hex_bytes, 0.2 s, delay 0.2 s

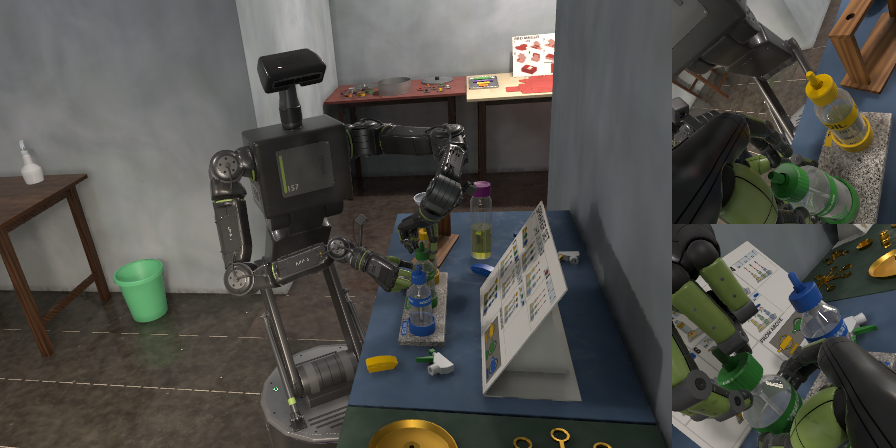R 138 732 1258, 93 34 12, 13 -1 -99, 47, tips 15 13 124, 24 75 125, 6 75 125, -10 43 56, -22 42 51. L 144 670 1262, 0 100 0, 55 0 -84, 51, tips 15 -14 124, 24 -79 125, 6 -80 125, -10 -41 62, -21 -39 56. Base. Camera 1642, -5 41 91, 99 11 0

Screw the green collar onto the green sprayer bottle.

7FF8027FC800800800AB280080080080080080080080080080080080080080080080E7F58008158004D878080080080080080080080080080080180180F7FF80180C800800800
